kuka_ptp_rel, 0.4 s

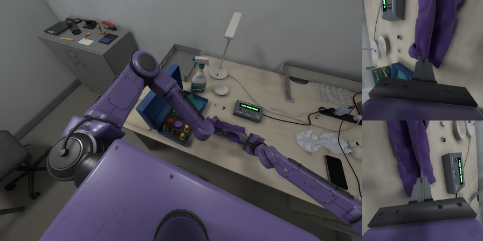R joints 56 69 86 122 8 39 -20, 477 -188 46, 61 34 -72, 76 -1 65, 2. L joints 96 12 49 111 11 71 16, 474 -3 52, 64 -15 -75, -76 1 -65, 3. Torso joints 751. Base. Head 25 62. Camera 108 27 697, 43 20 -88, 42 -91 0

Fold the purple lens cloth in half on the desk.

R: PTP_REL {A1 -4.17, A2 0.05, A3 0.92, A4 0.11, A5 -10.59, A6 -0.27, A7 6.52}
R: GRIP(3.3)
L: PTP_REL {A1 -1.21, A2 -2.53, A3 -2.19, A4 0.12, A5 -5.66, A6 4.75, A7 2.77}
L: GRIP(0.9)
